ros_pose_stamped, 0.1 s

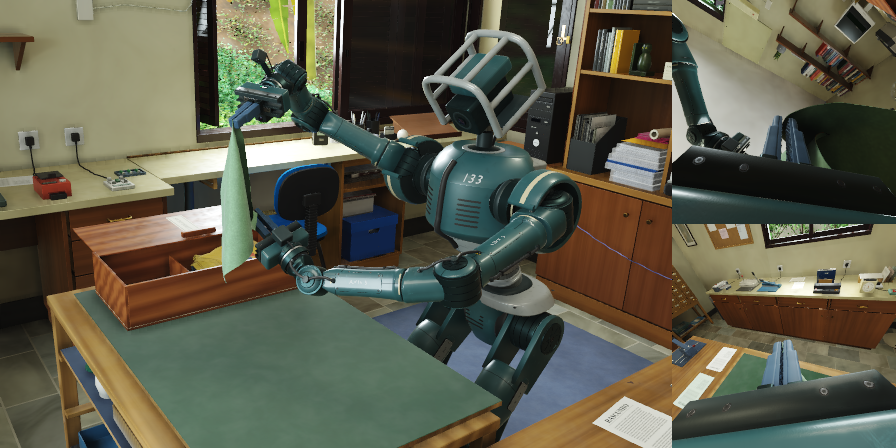R 610 -147 515, 85 39 -36, 44 -89 7, 2. L 558 -164 296, 19 -86 46, 94 4 -33, 8. Base. Camera 1230 1089 764, -55 -77 -32, -82 57 3
right_pose: {position: {x: 0.6102, y: -0.1466, z: 0.5152}, orientation: {x: -0.797, y: -0.206, z: -0.559, w: 0.101}}
right_gripper: {position: 0.0017}
left_pose: {position: {x: 0.5577, y: -0.1643, z: 0.2964}, orientation: {x: 0.242, y: 0.457, z: -0.650, w: 0.556}}
left_gripper: {position: 0.0076}
base: {forward: 0.0000, left: 0.0000, turn_left: 0.000}

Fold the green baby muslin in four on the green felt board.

right_pose: {position: {x: 0.6104, y: -0.1468, z: 0.5150}, orientation: {x: -0.797, y: -0.207, z: -0.558, w: 0.102}}
right_gripper: {position: 0.0000}
left_pose: {position: {x: 0.5600, y: -0.1642, z: 0.2966}, orientation: {x: 0.243, y: 0.459, z: -0.651, w: 0.554}}
left_gripper: {position: 0.0046}
base: {forward: 0.0000, left: -0.0002, turn_left: 0.000}
